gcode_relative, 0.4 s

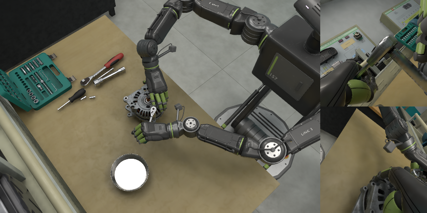R 435 -335 842, 3 -3 -100, 30 95 -2, 96, tips -25 -24 105, 25 85 128, 6 118 122, -12 128 107, -39 125 83. L 639 -239 860, 65 -34 -68, -52 45 -73, 0, tips 24 -67 106, 22 -46 62, 6 -40 64, -9 -37 60, -20 -38 62. Camera 855 181 1968, -30 -37 -88, -76 65 -1

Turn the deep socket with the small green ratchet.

T1 G91 G1 X-0.2 Y0.3 Z0.9 A0.2 B-0.2 C-0.8 S96.0
T2 G91 G1 X-0.5 Y3.5 Z0.8 A-0.2 B-0.1 C0.8 S0.0
T2 M100 (middle) -1.6 -0.1 -1.1
T2 M100 (ring) -1.1 0.2 -0.6
